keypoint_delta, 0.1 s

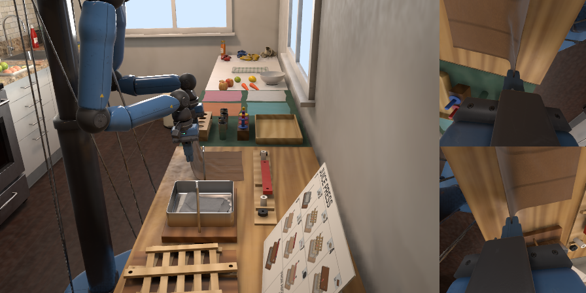R -127 614 1329, 12 99 0, 99 -12 -3, 2. L -119 615 1592, 11 99 -1, -99 11 3, 2. Base. Camera 709, -1 40 92, 100 3 0

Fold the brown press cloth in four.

R491511501500499498491501499 L490510500501500501492502501 B500500500
